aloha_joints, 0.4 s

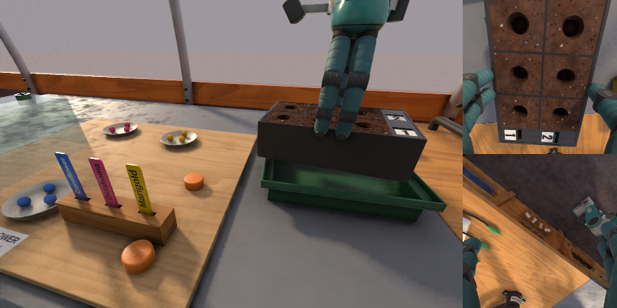R joints -49 68 86 126 -76 109 53, 166 -523 224, 0 0 -100, -71 70 0, 126, tips 0 -75 146, 12 74 147, -12 74 147. L joints 111 33 -82 83 -83 84 67, 496 -19 124, 0 0 -100, 99 -12 0, 102, tips 0 61 146, 12 -58 147, -12 -58 147. Torso joints 441. Base. Head 18 29. Camera 191 28 207, 83 27 -48, 31 -95 0
[1.936, 0.575, -1.423, 1.455, -1.448, 1.470, 1.165, 0.81, 0.000, 0.061, 0.146, 0.012, -0.058, 0.147, -0.012, -0.058, 0.147, -0.862, 1.193, 1.503, 2.198, -1.329, 1.897, 0.919, 1.00, 0.000, -0.075, 0.146, 0.012, 0.074, 0.147, -0.012, 0.074, 0.147, 0.441, 0.000, 0.000, 0.000, 0.318, 0.498]

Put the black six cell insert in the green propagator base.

[1.922, 0.513, -1.446, 1.397, -1.464, 1.434, 1.368, 0.69, 0.000, 0.037, 0.147, 0.012, -0.039, 0.148, -0.012, -0.039, 0.148, -0.862, 1.192, 1.503, 2.199, -1.329, 1.896, 0.919, 1.00, 0.000, -0.075, 0.146, 0.012, 0.074, 0.147, -0.012, 0.074, 0.147, 0.441, 0.000, 0.000, 0.000, 0.316, 0.497]
